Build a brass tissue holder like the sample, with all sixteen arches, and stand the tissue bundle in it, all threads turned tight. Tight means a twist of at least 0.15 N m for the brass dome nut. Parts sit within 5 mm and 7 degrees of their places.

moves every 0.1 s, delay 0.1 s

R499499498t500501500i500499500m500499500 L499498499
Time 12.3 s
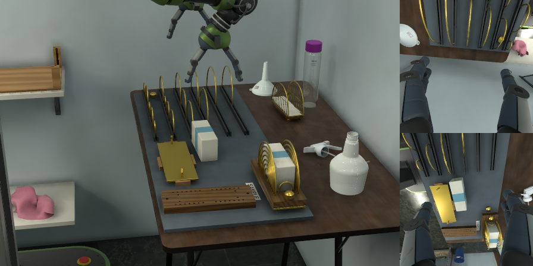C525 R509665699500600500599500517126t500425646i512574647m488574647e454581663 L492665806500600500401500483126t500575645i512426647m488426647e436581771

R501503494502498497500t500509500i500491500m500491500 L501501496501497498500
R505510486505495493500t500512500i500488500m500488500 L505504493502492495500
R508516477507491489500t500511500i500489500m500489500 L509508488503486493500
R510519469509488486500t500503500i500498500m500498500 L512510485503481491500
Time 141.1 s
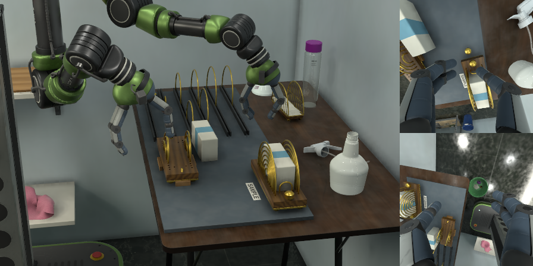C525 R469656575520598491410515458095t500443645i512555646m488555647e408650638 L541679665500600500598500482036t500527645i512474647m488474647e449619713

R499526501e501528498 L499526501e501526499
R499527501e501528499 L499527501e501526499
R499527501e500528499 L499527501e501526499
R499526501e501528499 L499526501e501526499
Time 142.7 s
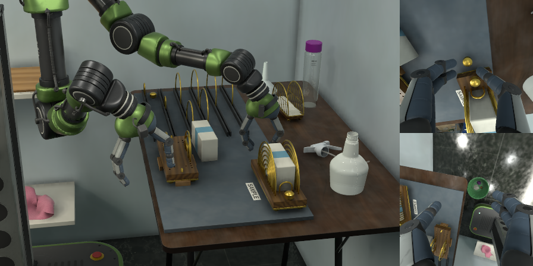C525 R470674575520598491410515459095t500443645i512555646m488555647e409669637 L541703665500600500598500482036t500527645i512474647m488474647e450637712

hold
hold
hold
L499509500
L500518500
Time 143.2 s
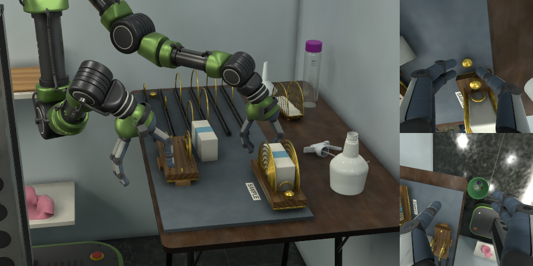C525 R469674575520598491410515458095t500443645i512555646m488555647e409669637 L542704665500600500598500482036t500527645i512474647m488474647e450636712

L499525499
L499525500
L499518500
hold
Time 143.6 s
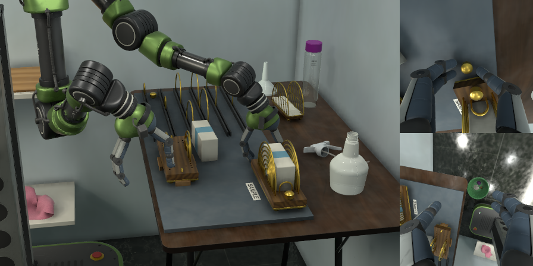C525 R470674575520598491410515458095t500443645i512555646m488555647e409669637 L542712665500600500598500482036t500527645i512474647m488474647e452634711

L499502501
hold
hold
hold
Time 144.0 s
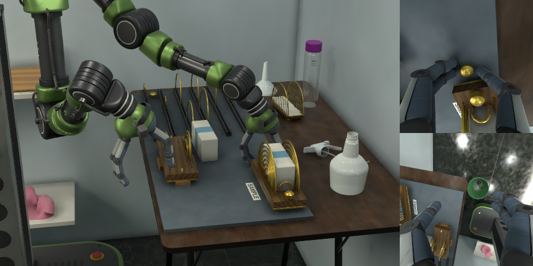C525 R469674575520598491410515458095t500443645i512555646m488555647e409669637 L542713665500600500598500482036t500527645i512474647m488474647e453632710

Lt500496500i500504500m500504500
Lt500489500i500511500m500511500
Lt500496499i500503499m500504499
Lt500491497i500507498m500507498
Lt500488496i500510497m500510497
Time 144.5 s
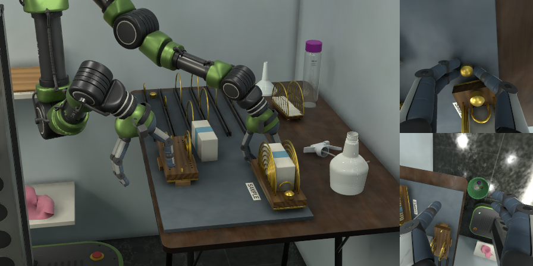C525 R469674575520598491410515458095t500443645i512555646m488555647e409669637 L542713665500600500598500482023t500521645i512481647m488481647e453632710

Li500509498m500509498
Lt500494499i500505499m500505499
Lt500494498i500505499m500506498
L499497501
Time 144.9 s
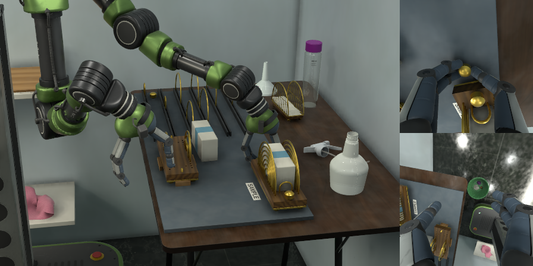C525 R469674575520598491410515458095t500443645i512555646m488555647e409669637 L542714665500600500598500482014t500515644i512485645m488484646e453633710

L499490501t500493498m500507498
L498481501500499500500i500506498
L494469502499496500500
L487460504497491501500t500492497m500507498
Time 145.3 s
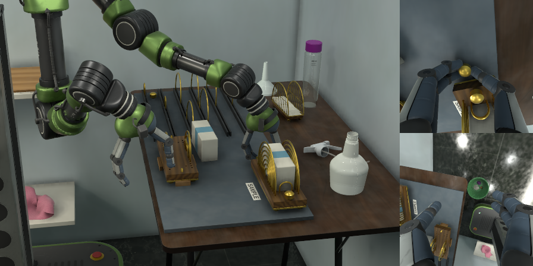C525 R470674575520598491410515458095t500443645i512555646m488555647e409669637 L542711665500600500598500482014t500515644i512485646m488484646e452634711

L470459508492480502500i500507498m500508498
L455461512488470503500t500491497
L442465515484462503500
L437468517482458502500
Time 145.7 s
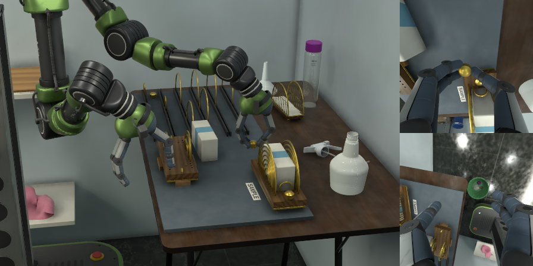C525 R470674575520598491410515458095t500443645i512555646m488555647e409669637 L535699666499600493600501500013t500515644i512485646m488485646e443644715

L434470517481457500500
L434472517481456498500
L433472516482456495500
R499499501 L433472516483456494500
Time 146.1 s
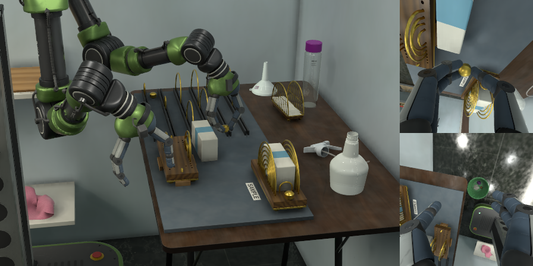C525 R469674575520598491410515458095t500443645i512555646m488555647e409669637 L514689670508596473590505544013t500515644i512485646m488485646e425658724

L433472515484456491500
L434473515485457490500
L442477513488461489500
L453481510490467490500
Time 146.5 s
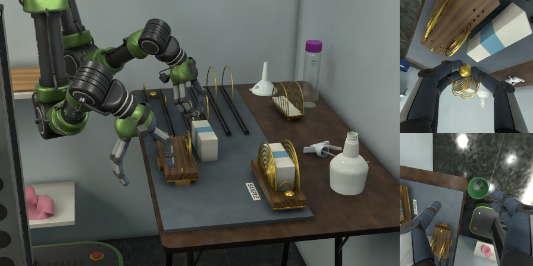C525 R469674575520598491410515458095t500443645i512555646m488555647e409669637 L493680674532588466559510580013t500515644i512485646m488485646e407666732

L470491501493473490500
L485500491494478490500
L495508482491480490500
L499511477486481490500
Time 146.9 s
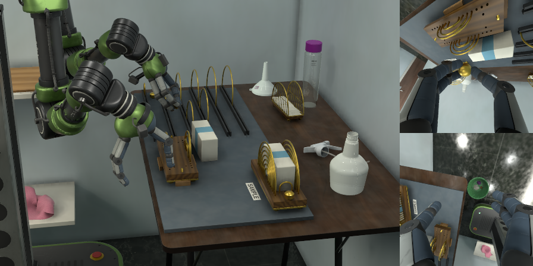C525 R469674575520598491410515458095t500443645i512555646m488555647e409669637 L482676675553580472531513594013t500515644i512485646m488485646e400668735

L500512475479480494500
L500513475472477499500
L501513475462471508500
L502513475456466514500
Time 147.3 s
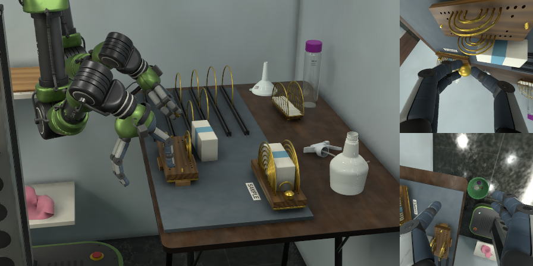C525 R469674575520598491410515458095t500443645i512555646m488555647e409669637 L483679667566569471510530595013t500515644i512485646m488485646e399667733

L502510479456465518500
L502508482461467518500
L501506486466469519500
L500505488469470520500
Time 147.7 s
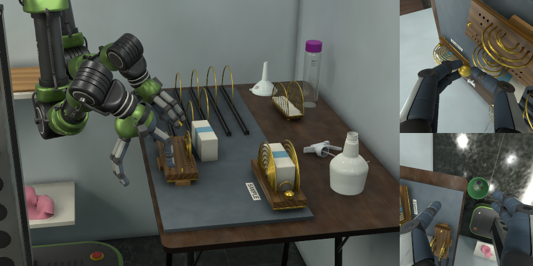C525 R469674575520598491410515458095t500443645i512555646m488555647e409669637 L484683659568564464471568567013t500515644i512485646m488485646e402667731

L501505488473469522500
L502505487477469524500
L502504487480469526500
L501504487483469529500
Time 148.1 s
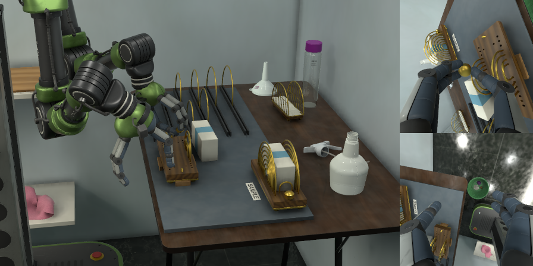C525 R469674575520598491410515458095t500443645i512555646m488555647e409669637 L485685655566568467438574527013t500515644i512485646m488485646e406666729

L501505483487464536500
L503507479492461543500
L504508475499462546500
L505510473505466545500
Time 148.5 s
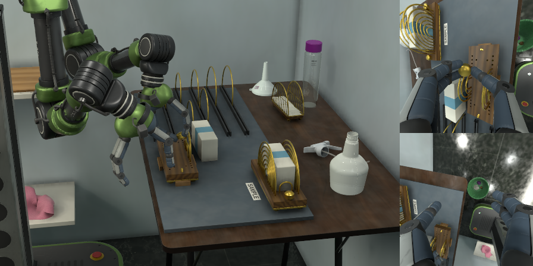C525 R469674575520598491410515458095t500443645i512555646m488555647e409669637 L485688649549584476413547487013t500515644i512485646m488485646e416661722

L505513472511473540500m500509497
L504518474514479533500
L502524482511486522500
L499529491506491512500
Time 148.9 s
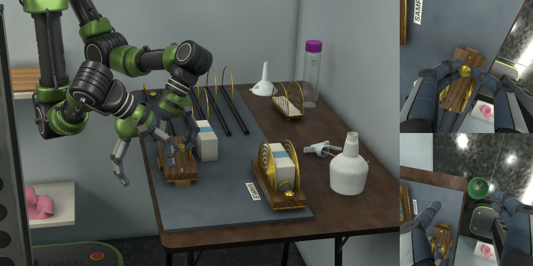C525 R470674575520598491410515458095t500443645i512555646m488555647e409669637 L487693641510599494410507457013t500515644i512485646m488485646e433648709

L498524498
hold
hold
hold
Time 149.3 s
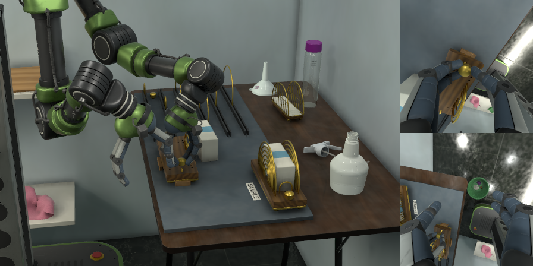C525 R469674575520598491410515458095t500443645i512555646m488555647e409669637 L487701638499600500413499450013t500515644i512485646m488485646e438642705

hold
L499500500500500499500
hold
hold
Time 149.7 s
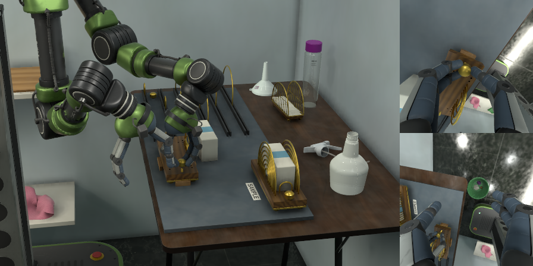C525 R469674575520598491410515458095t500443645i512555646m488555647e409669637 L487701638500600500413500450013t500515644i512485646m488485646e438643705

L499500501
L499502500
L500504500
L500506500
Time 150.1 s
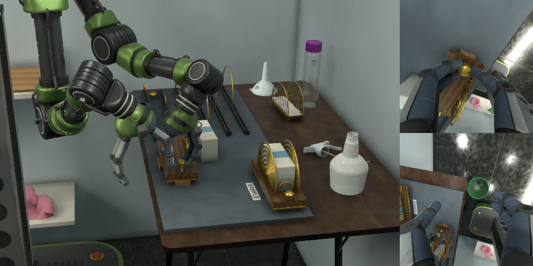C525 R469674575520598491410515458095t500443645i512555646m488555647e409669637 L487702638500600500413500450013t500515644i512485646m488485646e438643705

L500506500
L499507501
L499499501
hold
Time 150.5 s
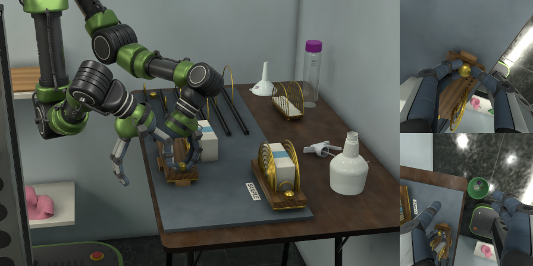C525 R469674575520598491410515458095t500443645i512555646m488555647e409669637 L487704638500600500413500450013t500515644i512485646m488485646e438642705

hold
hold
hold
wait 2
L499500500
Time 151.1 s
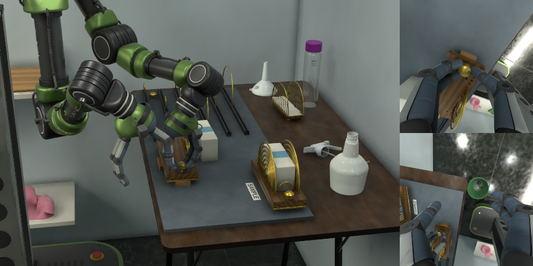C525 R469674575520598491410515458095t500443645i512555646m488555647e409669637 L487703638500600500413500450013t500515644i512485646m488485646e438642705

L499502500
L499503500
L499504501
L499503501
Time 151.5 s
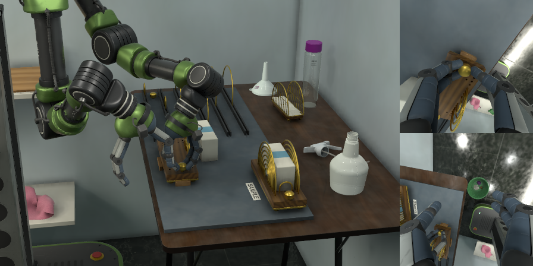C525 R469674575520598491410515458095t500443645i512555646m488555647e409669637 L487704638500600500413500450013t500515644i512485646m488485646e438642705

hold
L499499500
hold
hold
Li500505499m500509497
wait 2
Lt500494498i500503499m500505498
Lt500499500i500501500m500501500
Lt500501500i500499500m500499500
Lt500503500i500497500m500498500
Lt500504500i500496500m500497500
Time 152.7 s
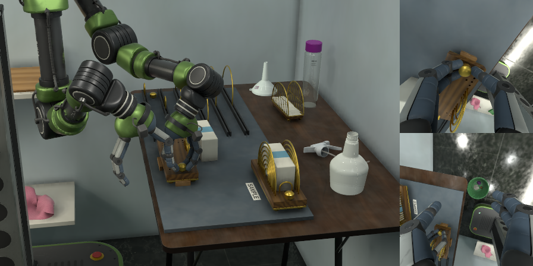C525 R469674575520598491410515458095t500443645i512555646m488555647e409669637 L487704638500600500413500450015t500517645i512485646m488484646e438642705

Lt500506500i500493500m500494500
Lt500505500i500494500m500493500
Lt500504500i500495500
Lm500498500
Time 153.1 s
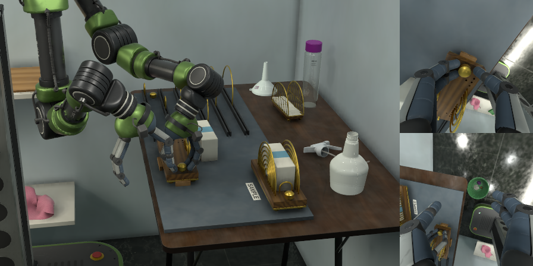C525 R469674575520598491410515459095t500443645i512555646m488555647e409669637 L487704638500600500413500450026t500522645i512479646m488478646e438642704

hold
Lt500501500
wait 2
R499498501 L499498501
R499495501e500496499 L499495501e501496500
R499491501e500491499 L499491501e501491499
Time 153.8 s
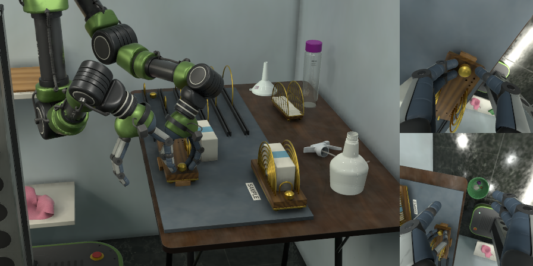C525 R469674575520598491410515459095t500443645i512555646m488555647e409669637 L487704638500600500413500450031t500525645i512477646m488476646e438642704

R499485501e500485500 L499485501e501484499
R499479501e500479500 L499479501e501478499
R499473501e501475499 L499473501e501474499
R499468501e502473497 L499468501e501472500
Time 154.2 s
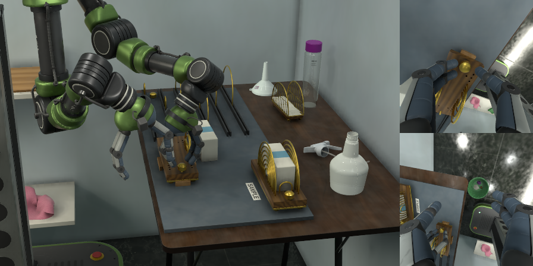C525 R470669575520598491410515458095t500443645i512555646m488555647e409665637 L487699638500600500413500450031t500525645i512477646m488476646e438638705

R499466501e502472496 L499466501e500472500
R499468501e501472497 L499468501e501472500
R499470500e501472498 L499470500e501471499
R499471500e500472499 L499471500e501471499
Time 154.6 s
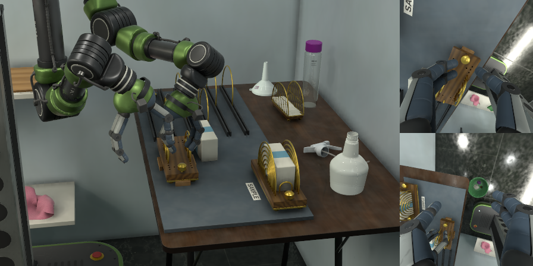C525 R470658575520598491410515458095t500443645i512555646m488555647e409656636 L487689638500600500413500450031t500525645i512477646m488476646e438630705

R498471500e500472499 L499471500e501471499
R498472501e500472500 L498472501e501471499
R498472501e500472500 L498471501e501471500
R499471501e500472499 L498471501e501471500
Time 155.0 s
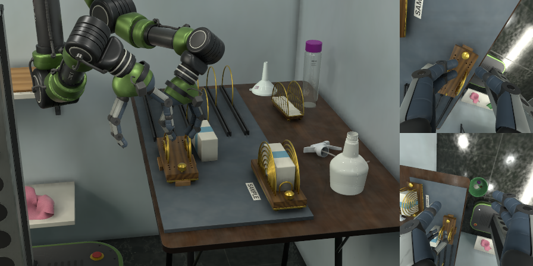C525 R469649575520598491410515458095t500443645i512555646m488555647e409647636 L487680638500600500413500450031t500525645i512477646m488476646e438621705

R499471501e500472499 L499471501e501471499
R499471501e501472499 L499471501e501471499
R499472501e500472500 L499472501e501471499
R499471501e500472499 L499472501e501471499
